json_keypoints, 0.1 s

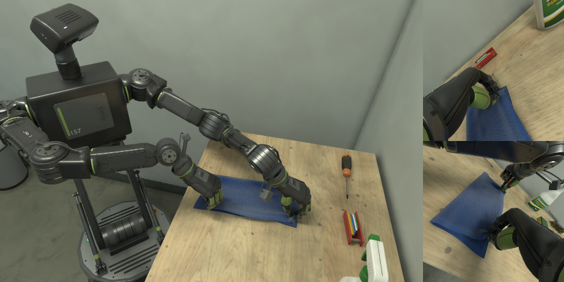R 501 258 942, 1 3 -100, 67 74 3, 0, tips 17 42 123, 22 58 126, 4 56 125, -12 51 122, -28 53 109. L 665 458 927, 2 4 -100, -67 -74 -5, 0, tips 16 -41 123, 23 -57 125, 6 -56 124, -10 -43 56, -22 -42 51. Camera 1014 -14 1655, -68 37 -63, 49 87 -1
{"right": {"points": [499.5, 254.4, 1062.2, 493.8, 250.6, 941.9, 507.3, 265.3, 942.5], "thumb": [16.6, 41.9, 122.7], "index": [21.6, 57.5, 125.9], "middle": [3.7, 55.6, 124.7], "ring": [-12.4, 50.5, 121.8], "little": [-27.9, 53.2, 109.0]}, "left": {"points": [662.6, 453.0, 1046.8, 658.2, 450.6, 926.5, 671.8, 465.6, 927.4], "thumb": [16.2, -40.9, 122.6], "index": [23.3, -56.7, 124.6], "middle": [5.9, -55.8, 123.7], "ring": [-9.9, -43.0, 55.9], "little": [-21.7, -41.6, 51.0]}}

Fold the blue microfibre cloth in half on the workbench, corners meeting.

{"right": {"points": [498.0, 252.9, 1061.8, 492.3, 249.0, 941.6, 505.8, 263.8, 942.2], "thumb": [17.3, 55.3, 117.3], "index": [20.5, 46.3, 121.8], "middle": [4.0, 51.7, 122.9], "little": [-27.8, 53.2, 109.0]}, "left": {"points": [661.3, 451.5, 1047.1, 656.9, 449.1, 926.8, 670.5, 464.2, 927.7], "thumb": [15.7, -38.4, 122.6], "index": [23.4, -58.6, 124.2], "middle": [6.0, -59.2, 124.2], "ring": [-9.9, -41.5, 60.0], "little": [-21.2, -40.1, 54.0]}}
